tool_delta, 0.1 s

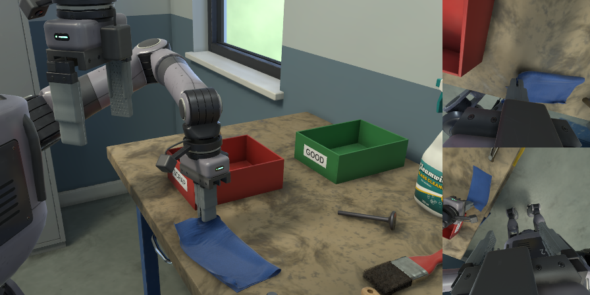R -151 180 511, 0 100 0, -32 0 -95, 94. L -29 440 715, 4 100 -4, 60 -5 -80, 3. Camera 485, 0 39 92, 100 0 0

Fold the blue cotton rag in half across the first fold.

R500500500 L500507489500500500498
